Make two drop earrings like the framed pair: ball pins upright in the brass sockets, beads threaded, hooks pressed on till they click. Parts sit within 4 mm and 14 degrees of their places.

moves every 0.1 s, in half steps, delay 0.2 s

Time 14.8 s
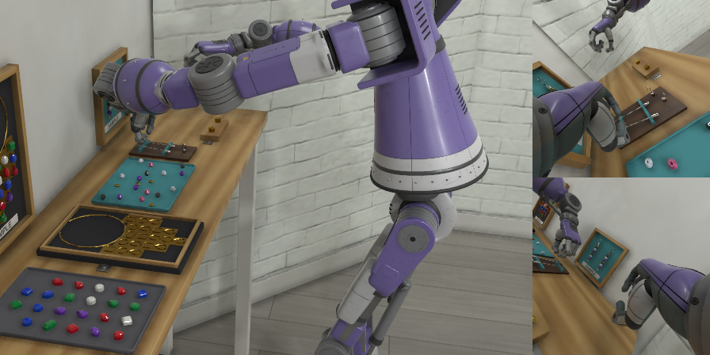C526 R460655717448583481422444472010t517529606i517565607m506543575r490541566e576632726 L437675650505599512478513403006t517468606i518438607m506456574r490459566e484614583

L500516500
L498508499
hold
hold
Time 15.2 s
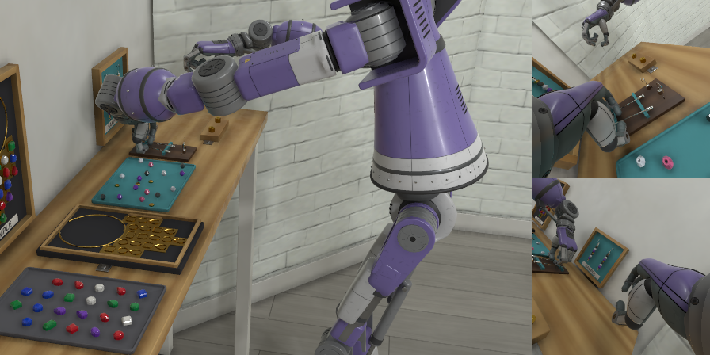C526 R459655717448583481422444472010t517529606i517565607m506543575r490541566e576632726 L437680651505599512477512403006t517468606i518438607m506456574r490459566e485616586

hold
Lt500495500i500504500
hold
Li500504500
Li500504500
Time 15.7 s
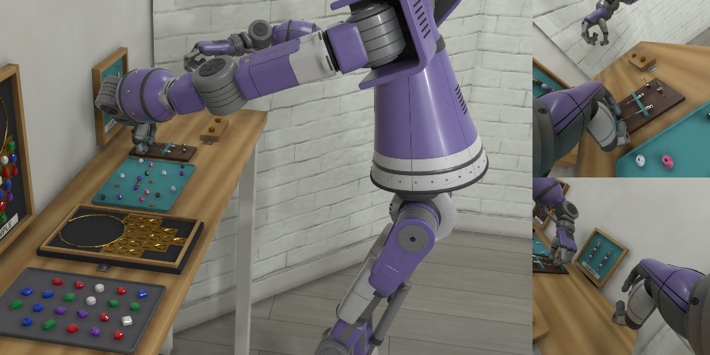C526 R459655717448583481422444472010t517529606i517565607m506543575r490541566e576632726 L437681651505599511477512403005t517467606i518439607m506456574r490459566e485616586

Li500504500
Lt500499500i500504500
Lt500498500i500505500
Lt500498500
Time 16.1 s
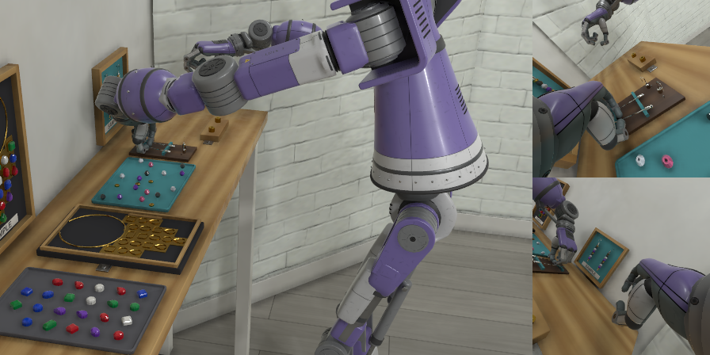C526 R459655717448583481422444472010t517529606i517565607m506543575r490541566e576632726 L437681651505599511477512403000t517463606i519444608m506457574r490459566e485616586

Lt500496500i500503500
Lt500496500i500501500
Lt500499499i500502499m500500499
Lt501498498i501504497m500500497r500500497
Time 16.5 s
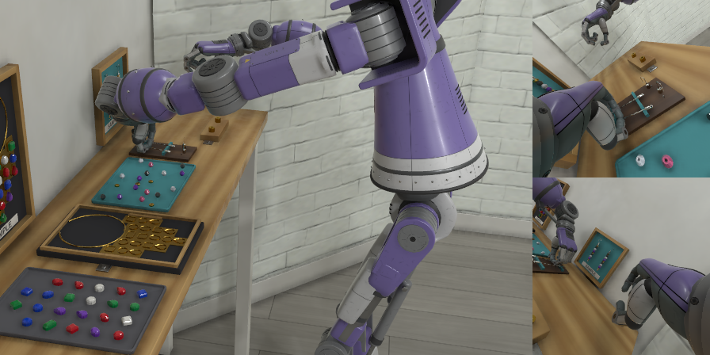C526 R459655717448583481422444472010t517529606i517565607m506543575r490541566e576632726 L437681651505599511477512403000t517461606i519447608m506457574r490459566e485616586

L500494500
L500484500t501497498i501504498m500500497r500500497e492490485
L498474499m500500497r500500497
L500466497m500500497r500500497
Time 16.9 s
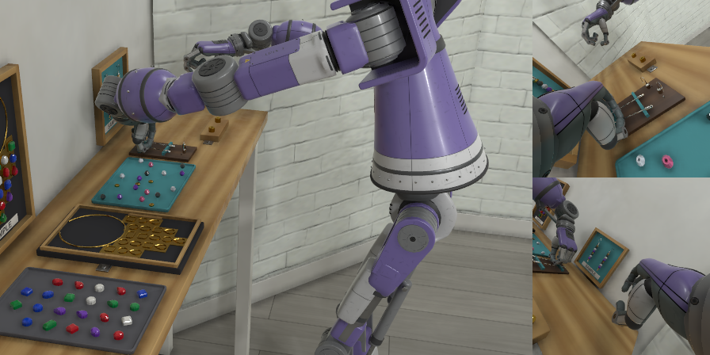C526 R459655717448583480422444472010t517529606i517565607m506543575r490541566e576632726 L437680651505599511477512403000t518460606i519449607m506457572r490459563e485615585

L501460496m500500497r500500497
L498456493m500500497r500500497
L497464495
L500480497501500498500m500500497r500499498
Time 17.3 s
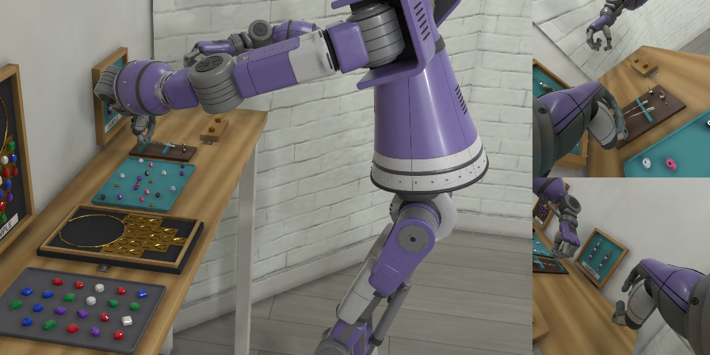C526 R459655717448583481422444472010t517529606i517565607m506543575r490541566e576632726 L437674650505599511477512403000t518460606i520449607m507456568r490459560e483613580

hold
hold
hold
hold
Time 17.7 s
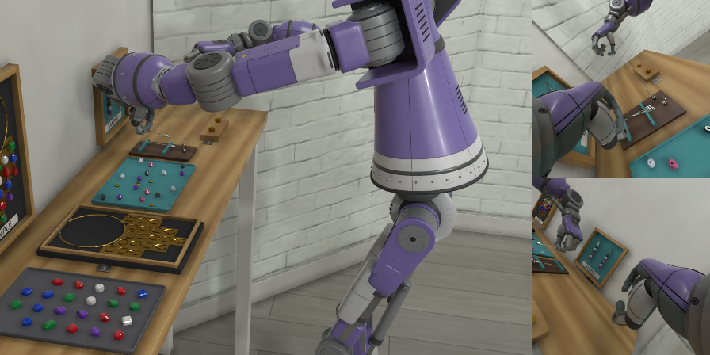C526 R459655717448583481422444472010t517529606i517565607m506543575r490541566e576632726 L437669649505599512477513403000t518460606i520449607m507456565r490459558e483611578

R488500490500486500500 L505488507501498506500
R475500480500472500500 L513476513501496514500
R466498472500466500500 L522474524501494524500
R469498472500464500500 L531480531503492531500e501486446
R469496472500464500500 L537484536505492535500e500482453
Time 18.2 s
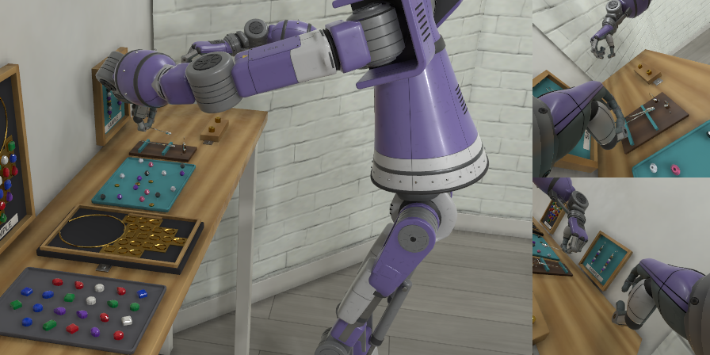C526 R456655714451583474426444462010t517529606i517565607m506543575r490541566e567632723 L438666651498599512479511403000t518460606i520449607m507456564r490458557e483610571

R469496472500464500500 L537486536506492534500
R469500472500464500500 L537490536504492532500
R471498473500468500500 L537488536505492535500
R483498483500480500500 L539488538505492535500
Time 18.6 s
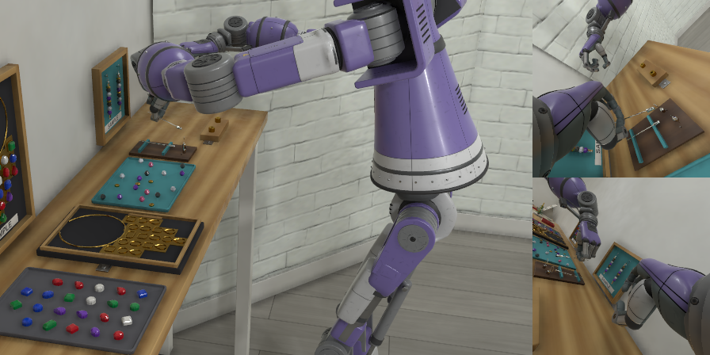C526 R451655708458583463437444446010t517529606i517565607m506543575r490541566e553627719 L444663658476596514482509402000t518460606i520449607m507456564r490458557e483607564

L540490539505492535500
L538490539505492535500
R500500503 L533488538505492535500
L532490537505490535500
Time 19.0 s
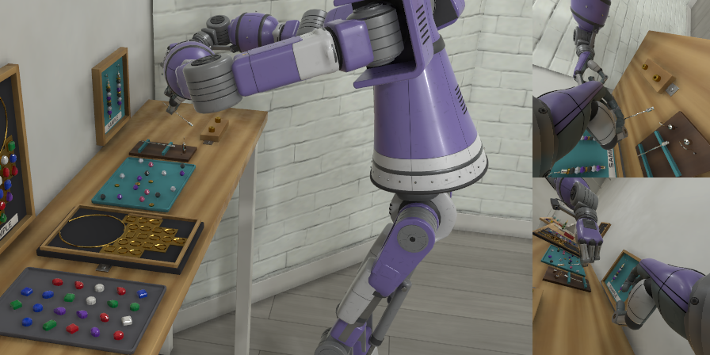C526 R447654704464583456447444437010t517529606i517565607m506543575r490541566e541619713 L452660667449585514485508401000t518460606i520449607m507456564r490458557e484610564

L532490537505490535500
L533490538505490538500
L533490538505490538500e518542547
L535492539503492537500e520538551
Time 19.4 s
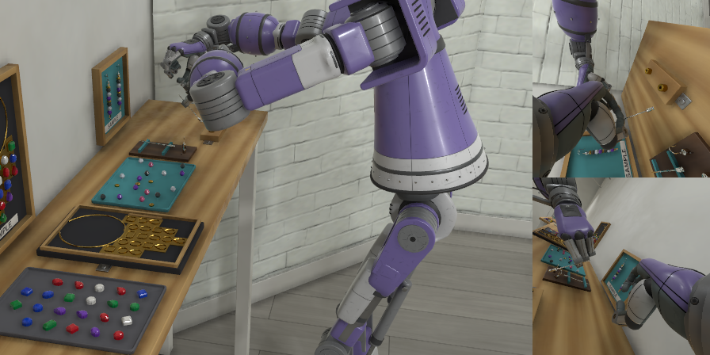C526 R447654704464583457447444437010t517529606i517565607m506543575r490541566e541619713 L458657674432572513489508401000t518460606i520449607m507456564r490458557e486618569

L535490539503492537500e523538553
L533492538503490537500
L532492537503490537500
L533492538503492537500
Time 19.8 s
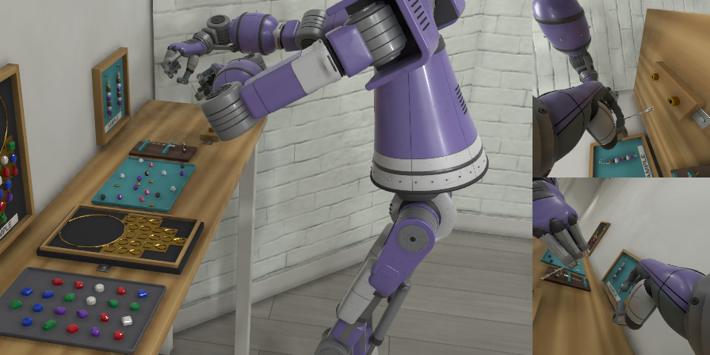C526 R447654704464583457447444437010t517529606i517565607m506543575r490541566e541620713 L465654683413548509494509401000t518460606i520449607m507456564r490458557e492629582

L532492537505492535500
L532496537505492535500
L530498536505492535500
L524508528503494528500
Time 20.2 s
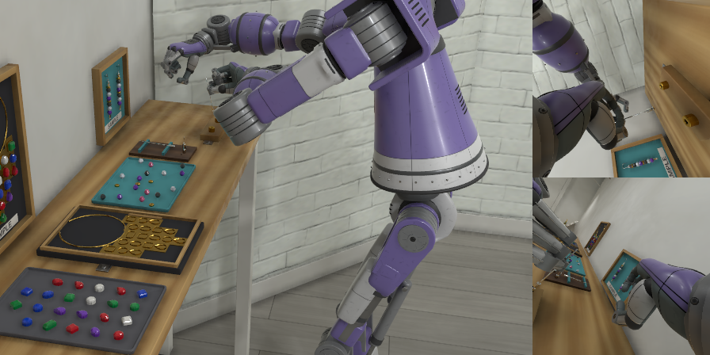C526 R447654704464583457446444437010t517529606i517565607m506543575r490541566e541620713 L472652690403524504498511401000t518460606i520449607m507456564r490458557e499635594

L516518518502496517500
L508524509e513506519
L503526503500500503500e508504509
L500518500e503502503
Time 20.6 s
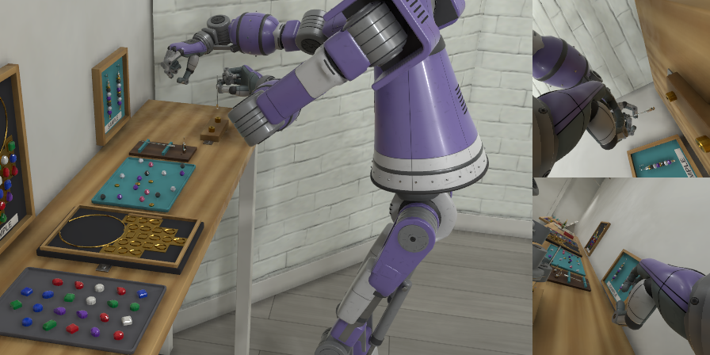C526 R447654704464583457447444437010t517529606i517565607m506543575r490541566e541620713 L476653695400508501500513401000t518460606i520449607m507456564r490458557e504638600

hold
hold
hold
hold
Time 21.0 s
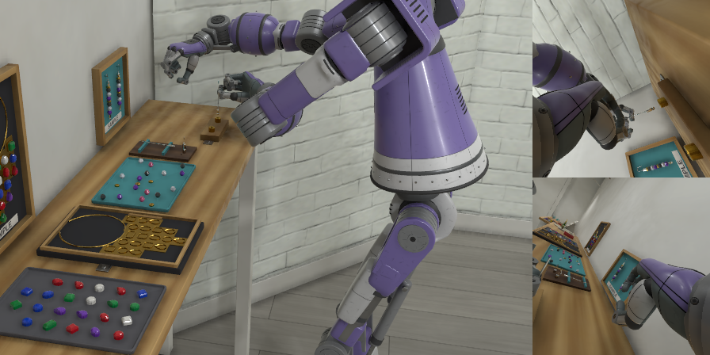C526 R447654704464583457447444437010t517529606i517565607m506543575r490541566e541620713 L476656696400506501500513401000t518460606i520449607m507456564r490458557e505638601

L500506500507498501500
L500512500512498502500
L501514498510500501500
L500512500t501496498i500502500m500499500r500499500
L500514500
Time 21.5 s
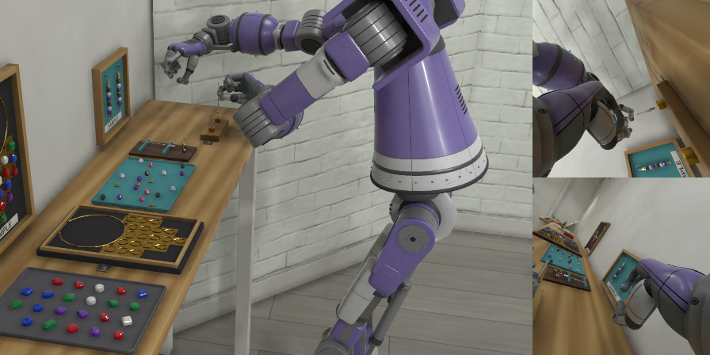C526 R447654704464583457447444437010t517529606i517565607m506543575r490541566e541620713 L476657696400506500501517401000t518460606i520449607m507456564r490458557e506639601

L500514500
L500514500
L500512500
L500508500
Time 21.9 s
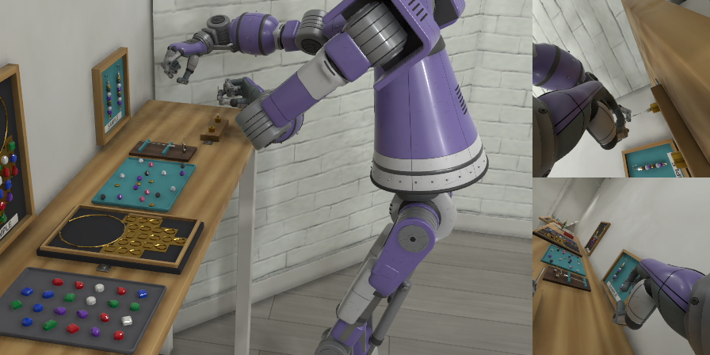C526 R447654704464583457447444437010t517529606i517565607m506543575r490541566e541620713 L476660695400506500501519402000t518460606i519450608m507456564r490457557e507640601

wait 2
Lt501497498i500501499
Lt500499500i500501500
Lt500501500i500499500
Lt500502500
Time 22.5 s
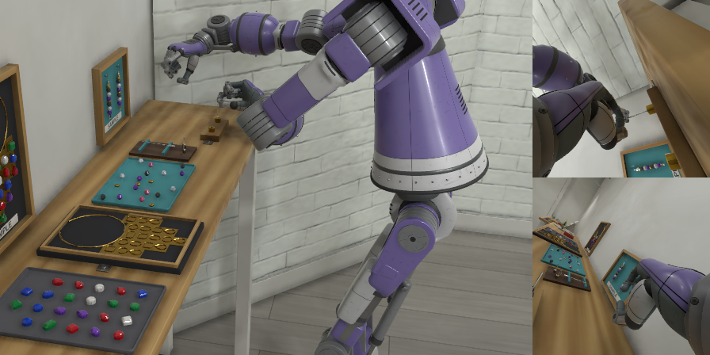C526 R447654704464583457447444437010t517529606i517565607m506543575r490541566e541620713 L476662696400506500501519402000t517460606i519449608m507456564r490457557e508641601

Lt501503500i500498500
L500500500t501503500i500497500
Lt500506500i499492500m500500502r500501502
Lt500506500i499491500m500501506r500501505
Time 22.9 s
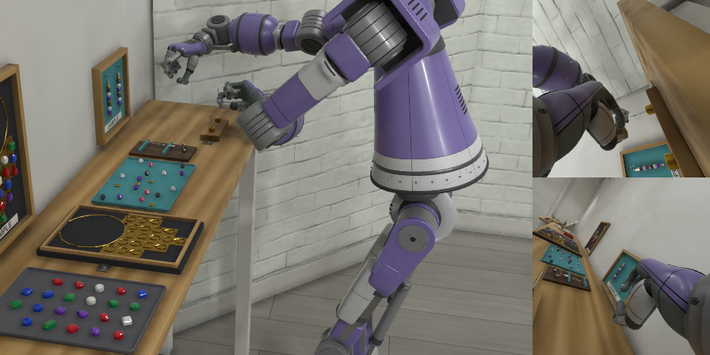C526 R447654704464583457447444437010t517529606i517565607m506543575r490541566e541620713 L476662695400506500501519402000t518463606i519447608m507455564r490457557e508641601

Lt500504500i499493500m500501507r500501505
Lm500500506r500501505
L503500500m500500504r500501504
L518496500
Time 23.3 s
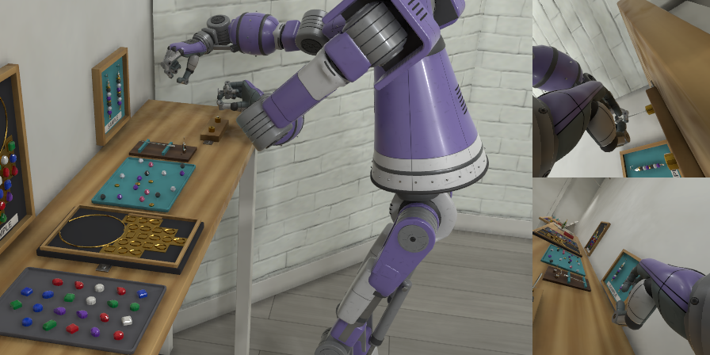C526 R447654704464583457447444437010t517529606i517565607m506543575r490541566e541620713 L476662695400506500501519402006t518468606i518439608m507457571r490459562e508641601

L537492499
L550482500m500500501
L554470501
L558448502e504498514
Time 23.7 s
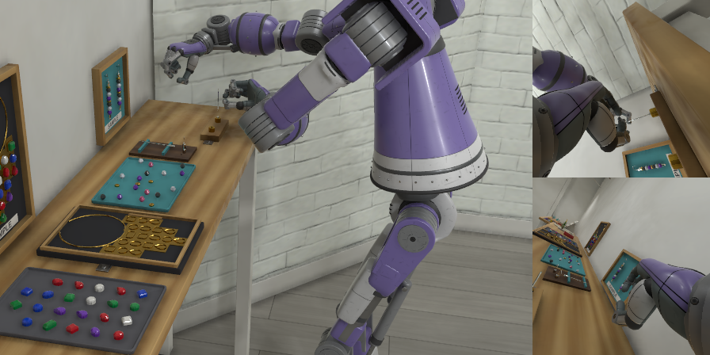C526 R447654704464583457447444437010t517529606i517565607m506543575r490541566e541620713 L481661695400506501501519402006t518468606i518438608m507457573r490460566e509642602

L557432500
L528440495499500494500
L497456487499502486500
L471482476496504476500
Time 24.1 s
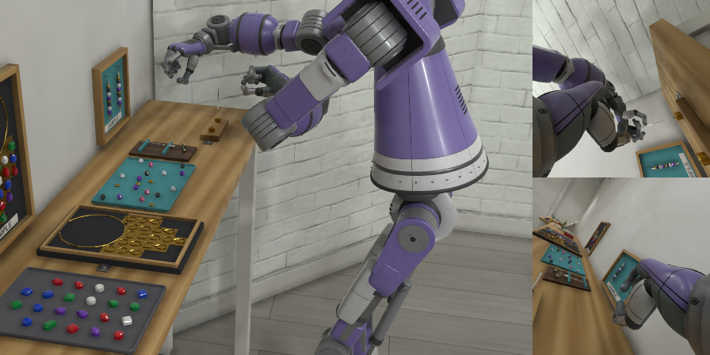C526 R447654704464583457447444437010t517529606i517565607m506543575r490541566e541620713 L493648695400508501501519402006t518468606i518438608m507457574r490460566e510642603

L459500468494504469500
L453508463494506466500
L453510466494506464500e464480446
L451512465495506462500e464476446
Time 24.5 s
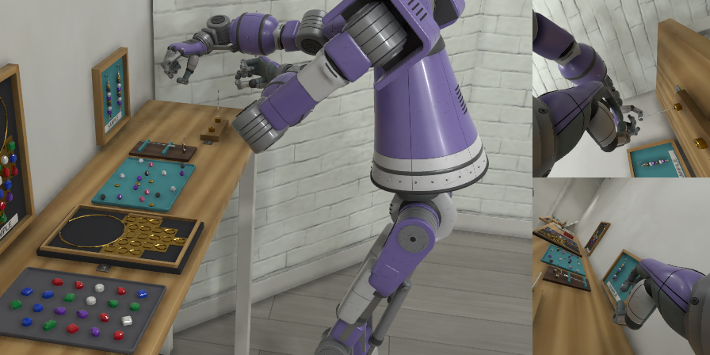C526 R447654704464583457447444437010t517529606i517565607m506543575r490541566e541620713 L487647690403525503501516401006t518468606i518438608m507457574r490460566e505640597

L453512466495506462500e467476449
L453514466494506464500e470474449
L453512466494506464500
L451512465494506464500
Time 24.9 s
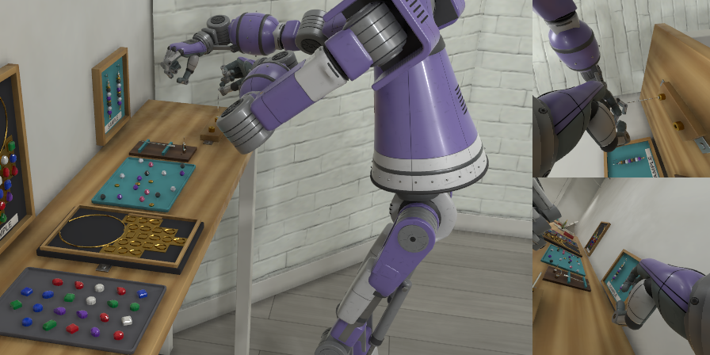C526 R447654704464583457447444437010t517529606i517565607m506543575r490541566e541620713 L477651683414550506500512401006t518468606i518438608m507457574r490460566e498636586

L451514465495506462500
L451514465495506462500
L450514463494506461500
L450514466492506462500
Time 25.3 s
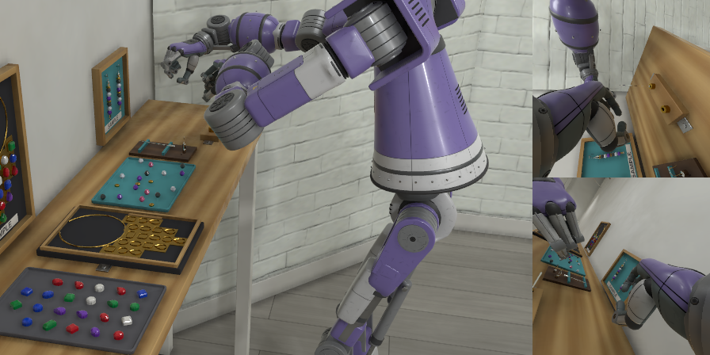C526 R447654704464583457447444437010t517529606i517565607m506543575r490541566e541619713 L468654676430571507498508400006t518468606i518438608m507457574r490460566e492629576

L450514466494506464500
L453514466495506462500
L451516465495506462500
L450514466495506462500
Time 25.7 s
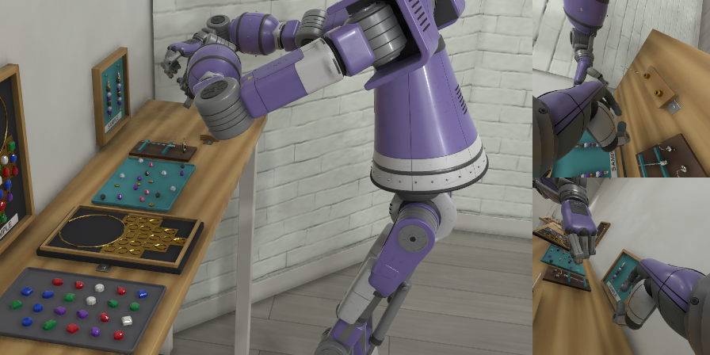C526 R447654704464583457447444437010t517529606i517565607m506543575r490541566e541619713 L458658668452587506495504400006t518468606i518438608m507457574r490460566e488621569

L450516466495506462500
L452514468495506462500
L452516468494508464500
L454520474494508464500
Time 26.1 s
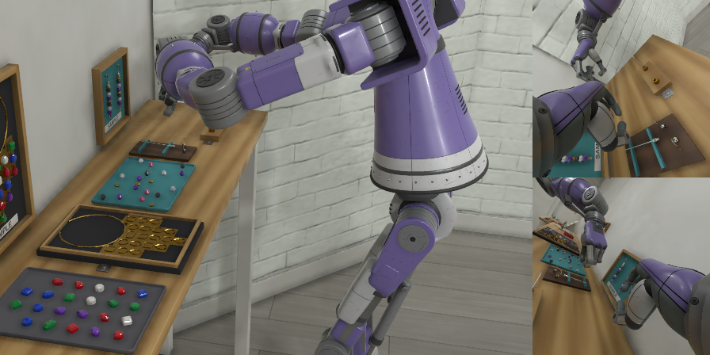C526 R447654704464583457447444437010t517529606i517565607m506543575r490541566e541619713 L448661661477597504492502400006t518468606i518438608m507457574r490460566e485615568

L460526485496506468500
L473532498497502482500
L482536506
L491524505
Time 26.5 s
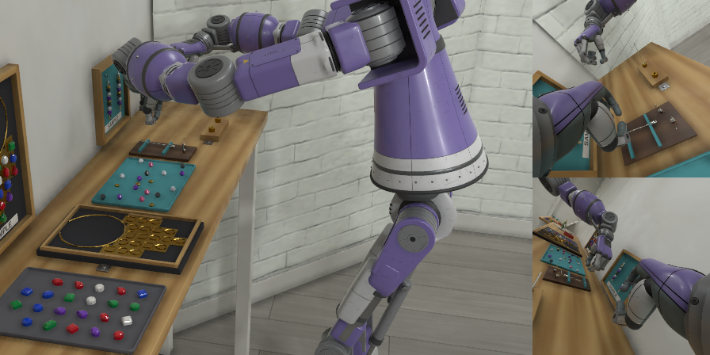C526 R447654704464583457446444437010t517529606i517565607m506543575r490541566e541619713 L440666656502600501487501401006t518468606i518438608m507457574r490460566e484613578

L496510502
hold
hold
hold
L500520500
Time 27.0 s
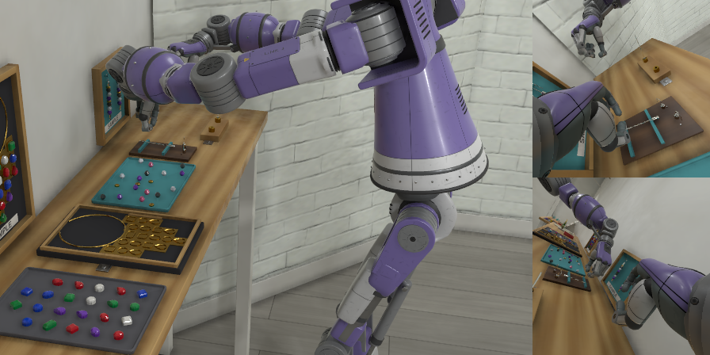C526 R447654704464583457447444437010t517529606i517565607m506543575r490541566e541619713 L438670657502600500487501401006t518468606i518438608m507457574r490460566e484614584

L498540499
L498546499500500503500
L500540500
L500528500
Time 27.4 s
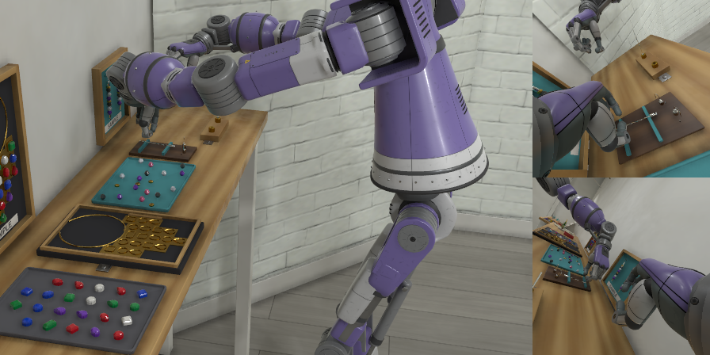C526 R447654704464583457447444437010t517529606i517565607m506543575r490541566e541619713 L438675657502600500487501401006t518468606i518438608m507457574r490460566e485615586

L500518500
L500510500
hold
hold
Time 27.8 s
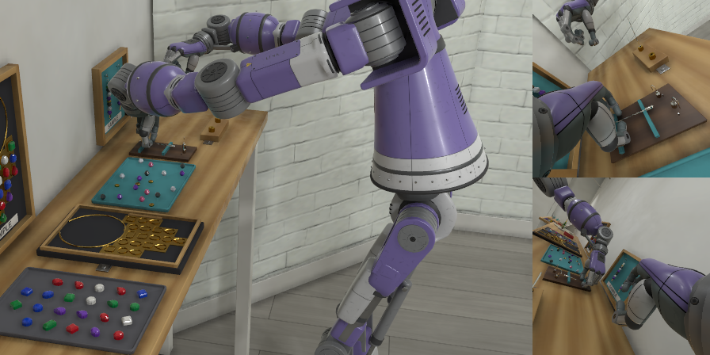C526 R447654704464583457447444437010t517529606i517565607m506543575r490541566e541619713 L438681657501600500487501401006t518468606i518438608m507457574r490460566e487618588

Lt500497500i500503500
Lt499495500i500505500
Li500505500
Lt500497500i501505500
Li500505500
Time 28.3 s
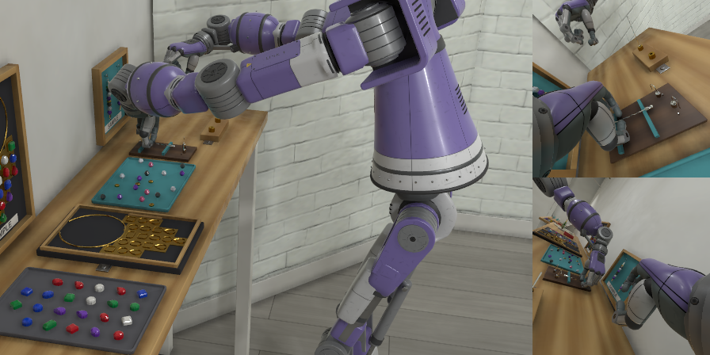C526 R447654704464583457447444437010t517529606i517565607m506543575r490541566e541619713 L438681657501600500487501401001t517465606i518441608m507457574r490460566e487618588

Li501505500
Lt500498500i501504499
Lt500498500
L500498500t500496500i500502500
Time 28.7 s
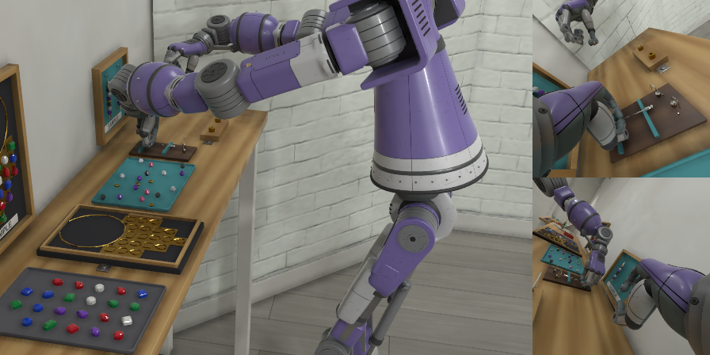C526 R447654704464583457447444437010t517529606i517565607m506543575r490541566e541619713 L438681657501600500487501401000t518462606i519447608m507457574r490460566e487618588

L500490500t500499499i500502499
L500478500t500498498i500504498m500500497r500500498
L500468500r500500497e490484484
L500464500t501497498i501504498m500500497
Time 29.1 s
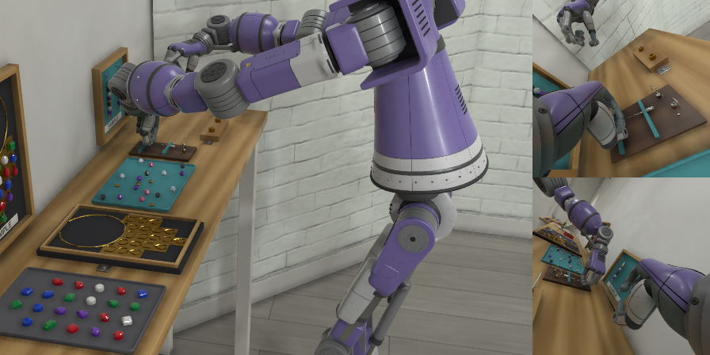C526 R447654704464583457447444437010t517529606i517565607m506543575r490541566e541619713 L438678657501600500487500401000t517461606i519449608m507457574r490460565e486617587

L500458500m500500497r500500497
L500458500m500500497r500500497
L498472499m500500497
Lm500500497r500500497
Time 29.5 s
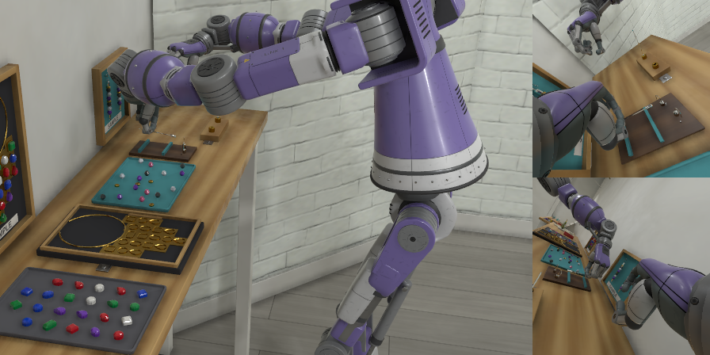C526 R447654704464583457447444437010t517529606i517565607m506543575r490541566e541619713 L438670657501600500487500401000t518461606i520450607m507456569r490460561e484614583

L500500500
Lm500500497r500499498
hold
hold
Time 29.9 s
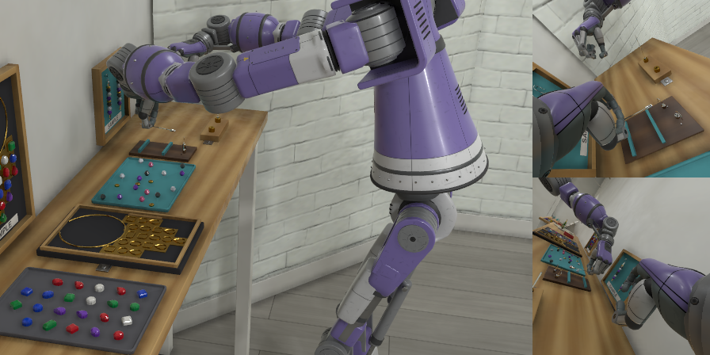C526 R447654704464583457447444437010t517529606i517565607m506543575r490541566e541619713 L438669657501600500487500401000t518461606i520450607m507456566r490459558e484613583

L506488502501500506500m500499499r499499499
L513476506503500513500
L521474509505500522500
L530478514506498531500
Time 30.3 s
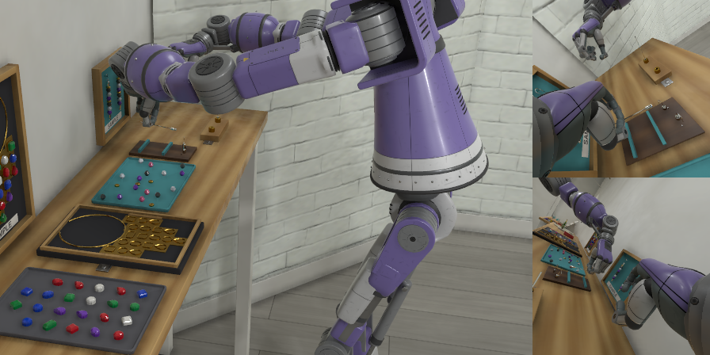C526 R447654704464583457447444437010t517529606i517565607m506543575r490541566e541619713 L439666658497600501487501401000t518461606i520450607m507456564r490458557e484613580

L536482517506498536500
L539486519506500536500
L539488519507502535500e504502464
L536488519507500535500
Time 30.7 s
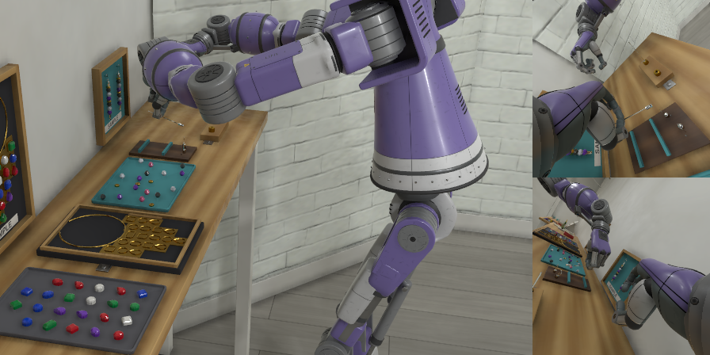C526 R447654704464583457447444437010t517529606i517565607m506543575r490541566e541619713 L445662661472596505488501401000t518461606i520450607m507455564r489458557e485615569

L534488518507500535500
L534488518507500535500
L536490517508500538500
L534490518506500536500
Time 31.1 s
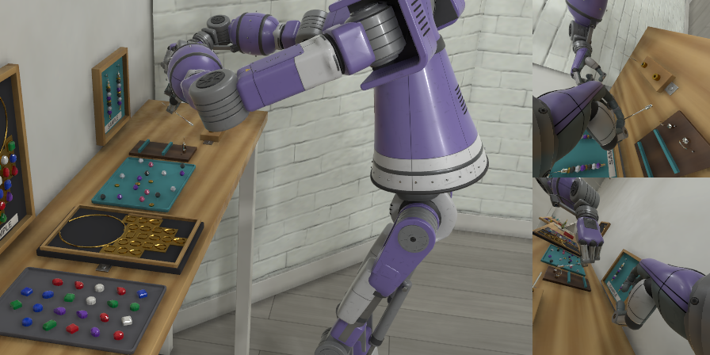C526 R447654704464583457447444437010t517529606i517565607m506543575r490541566e541620714 L451660665452587509487504401000t518461606i520450607m507455564r489458557e485616565

L533490520506500536500
L532490518506500536500
L533490517506500536500
L532490518508500538500
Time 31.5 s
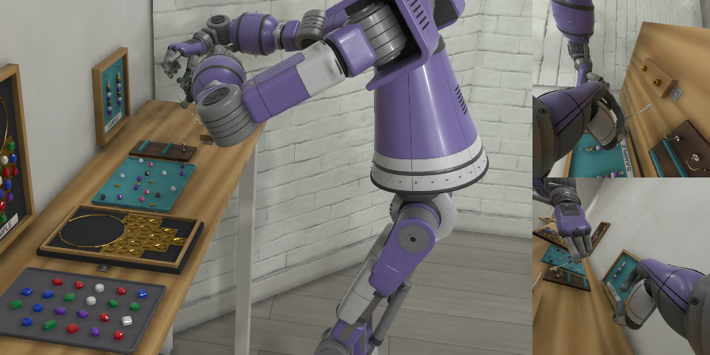C526 R447654704464583457447444437010t517529606i517565607m506543575r490541566e541620714 L458657670428568514486505401000t518461606i520450607m507455564r489458557e491625565

L532492518508498538500
L533492520508498538500e527538517
L532490518505500538500e527534517
L533492520505500538500e530536517
